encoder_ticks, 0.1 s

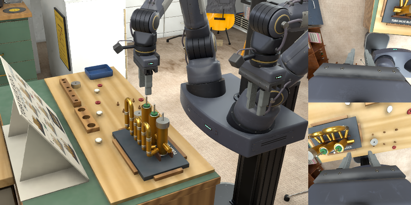R joints -51 30 -20 97 -8 66 43, 396 -8 1034, 0 0 -100, -11 -99 0, 52. L joints -27 -20 -31 106 -30 91 -3, 267 377 1125, -1 0 -100, 0 -100 0, 29. Torso joints 512. Base. Camera 856 995 1583, -39 -79 -48, -90 44 1
1467,2385,1824,3152,1959,2795,2539,52,1736,1816,1696,3250,1703,3087,2015,29,512,0,0,2048

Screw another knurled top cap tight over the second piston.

1534,2380,1846,3241,1929,2701,2378,52,1736,1816,1696,3251,1702,3087,2016,29,512,0,0,2048
